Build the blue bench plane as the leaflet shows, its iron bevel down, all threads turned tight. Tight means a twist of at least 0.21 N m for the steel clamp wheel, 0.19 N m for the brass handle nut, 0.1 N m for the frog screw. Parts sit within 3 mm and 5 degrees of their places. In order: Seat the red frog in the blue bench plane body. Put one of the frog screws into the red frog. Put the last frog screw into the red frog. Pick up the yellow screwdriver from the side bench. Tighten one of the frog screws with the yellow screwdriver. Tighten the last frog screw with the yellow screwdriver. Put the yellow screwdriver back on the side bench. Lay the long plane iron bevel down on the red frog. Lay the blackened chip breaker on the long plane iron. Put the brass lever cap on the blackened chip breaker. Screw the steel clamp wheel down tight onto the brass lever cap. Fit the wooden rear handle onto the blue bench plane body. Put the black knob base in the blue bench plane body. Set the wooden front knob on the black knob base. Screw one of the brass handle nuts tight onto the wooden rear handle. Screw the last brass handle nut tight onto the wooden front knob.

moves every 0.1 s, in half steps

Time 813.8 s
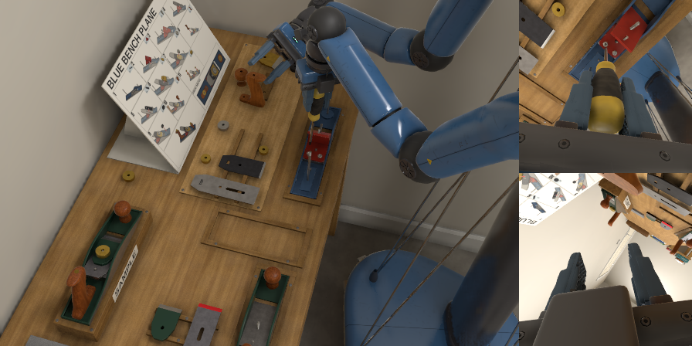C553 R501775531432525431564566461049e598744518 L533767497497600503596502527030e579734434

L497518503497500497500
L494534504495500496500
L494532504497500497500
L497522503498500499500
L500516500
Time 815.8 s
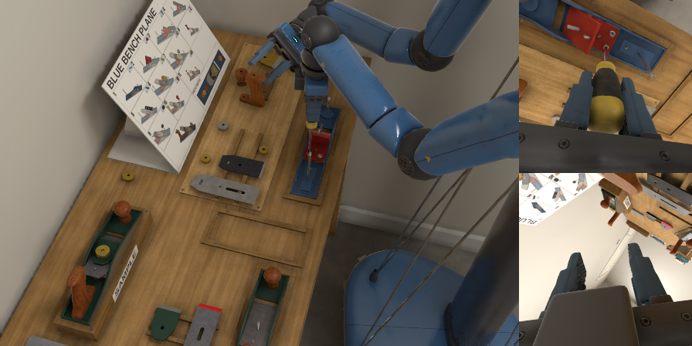C553 R501775531432525431564566461049e598744518 L532775499500600500486500401030e578733435

L501506498500616500500
L501506498500616500500
L501506498500616500500
L501506498498616499500
L501506498500616500500
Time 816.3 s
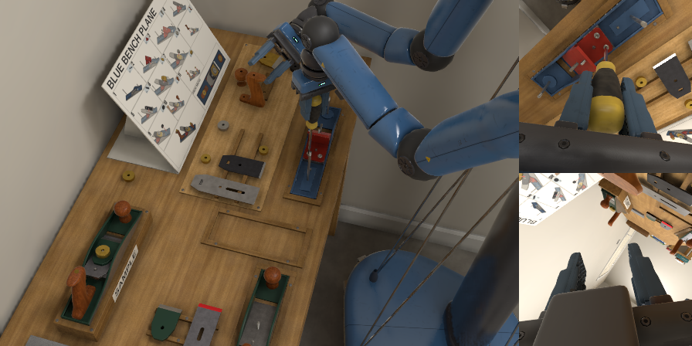C553 R501775532432525431564566461049e598744518 L532775499500600500406500467030e578733435

L501506498500616500500
L501506498500616500500
L501506498499616502500
L501506498499616502500
L500506500500616500500
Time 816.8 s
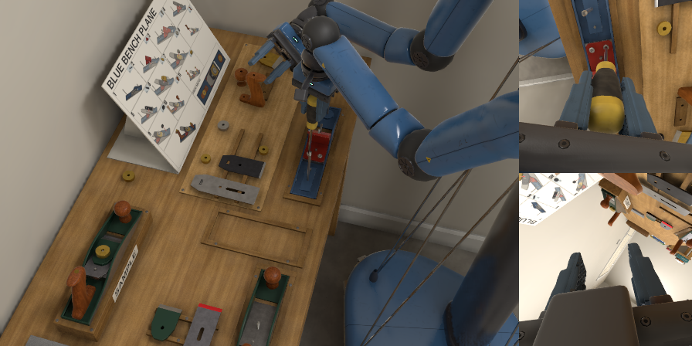C553 R501775532432525431564566461049e598744518 L532775498500600500427500568030e578734435

L498506499500616500500
L499506497500616500500
L501506498500616500500
L501506498500616500500
L500506500500616500500
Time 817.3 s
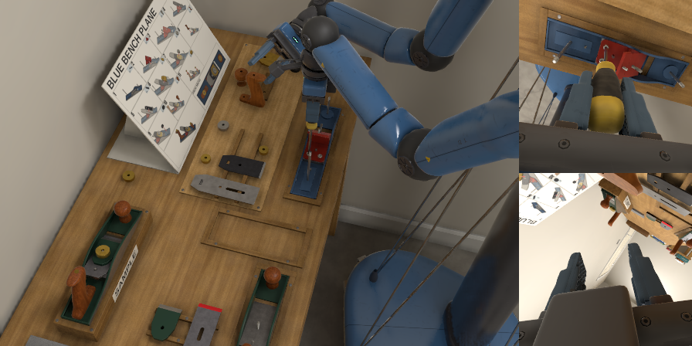C553 R501775532432525431564566461049e598744518 L532775498500600500527500596030e578733435

L500506500500608500500
L500504500500568500500
L501504498502526501500
hold
L500504500500500500500
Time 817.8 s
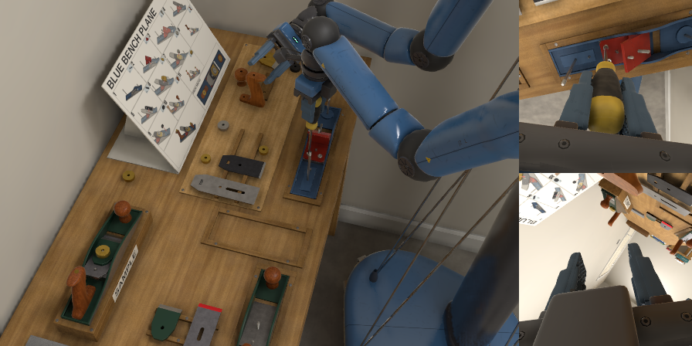C553 R501775532432525431564566461049e598744518 L532775498500600500563500577030e578734435

hold
hold
L500498500
L501492498500492500500
L501490498500452500500
L500494500500408500500
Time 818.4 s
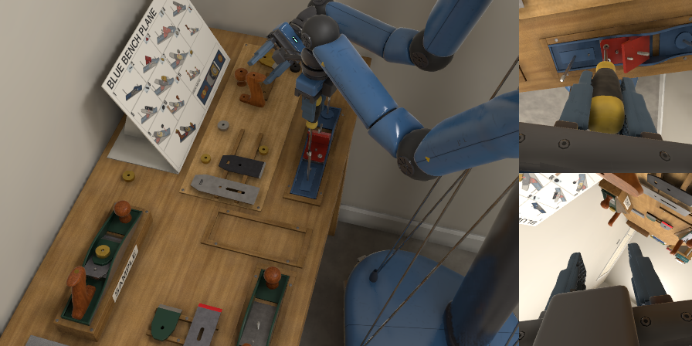C553 R501775532432525431564566461049e598744518 L532774498500600500550500586030e578734435

L500498500500390500500
L502498501500386500500
L502500501500386500500
L500500500500386500500
L500500500500386500500
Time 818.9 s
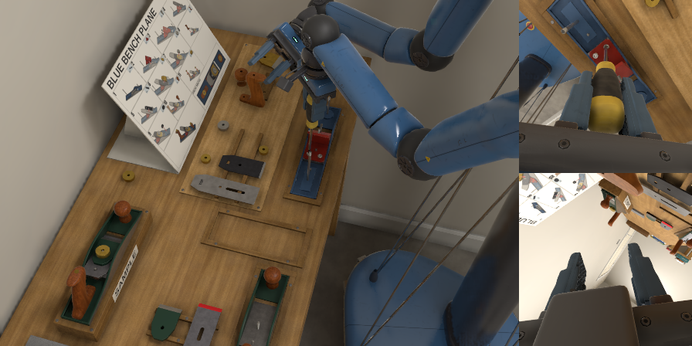C553 R501775532432525431564566461049e598744518 L532774498500600500448500586030e578733435

L500498500500386500500
L502498501500384500500
L502498501500384500500
L499500502500386500500
L499500502500386500500
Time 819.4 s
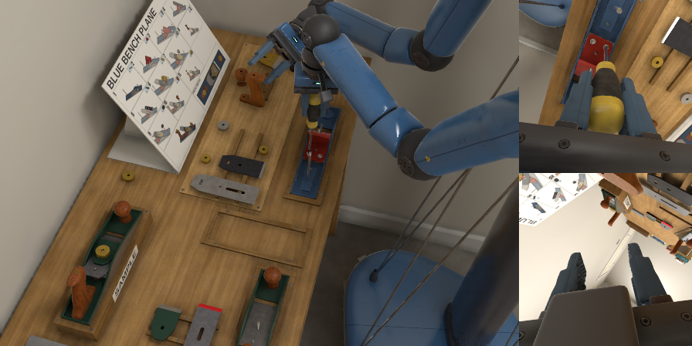C553 R501775532432525431564566461049e598744518 L532774499500600500400500494030e578733435

L500498500500386500500
L500498500500384500500
L500500500500384500500
L500500500500386500500
L500498500500386500500
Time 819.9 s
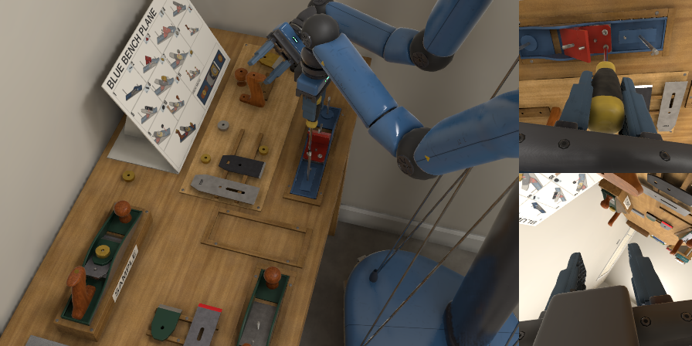C553 R501775532432525431564566461049e598744518 L532774499500600500459500409030e578733435

L498498499500386500500
L499498497500384500500
L501500498500384500500
L501500498500386500500
L500500500500394500500
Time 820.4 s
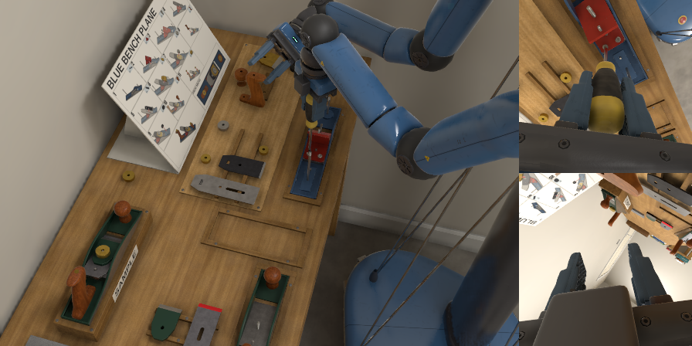C553 R501775532432525431564566461049e598744518 L532774498500600500562500422030e578733435

L500502500500434500500
L500506500502476501500
L501508498
L500506500500508500500
L502504501500548500500
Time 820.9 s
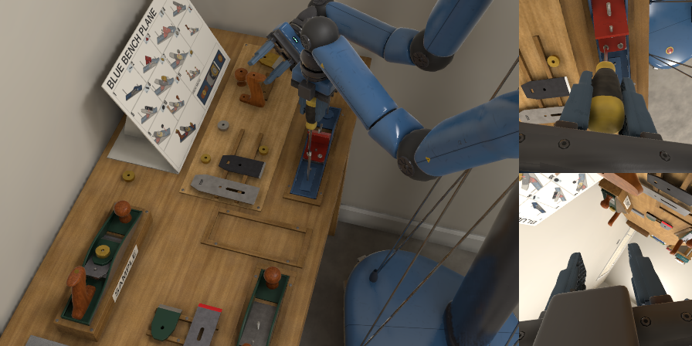C553 R501775532432525431564566461049e598744518 L532775498500600500582500443030e578733435

L502504501500592500500
L502504501500612500500
L500504500500616500500
L500504500500618500500
L500504500500618500500
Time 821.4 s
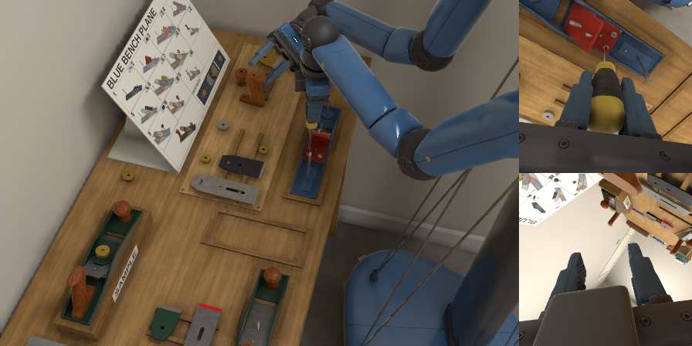C553 R501775532432525431564566461049e598744518 L532775499500600500497500400030e578733435

L502504501500616500500
L503504499500616500500
L503504499500618500500
L501504498500618500500
L501504498500616500500
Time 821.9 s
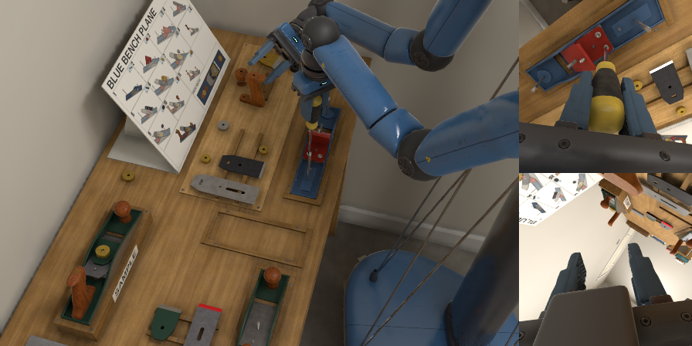C553 R501775532432525431564566461049e598744518 L532775499500600500410500457030e578734435

L501504498500616500500
L500504500500616500500
L500504500500618500500
L501504498500618500500
L501504498500616500500
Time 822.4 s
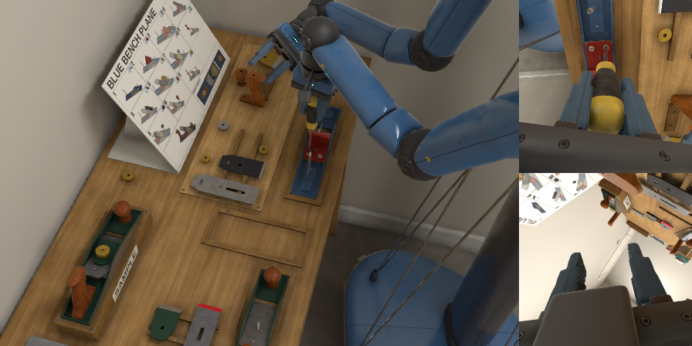C553 R501775532432525431564566461049e598744518 L532775498500600500420500560030e578734435

L501504498500616500500
L501504498500618500500
L501504498500618500500
L500504500500616500500
L500504500500616500500
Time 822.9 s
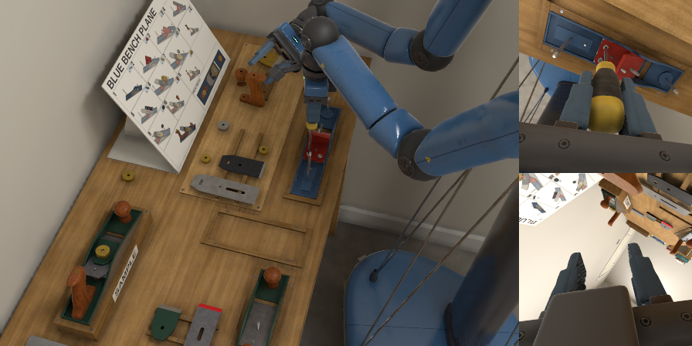C553 R501775532432525431564566461049e598744518 L532775498500600500516500599030e578733435

L500504500500610500500
L501504498500570500500
hold
hold
hold
L500498500500502500500
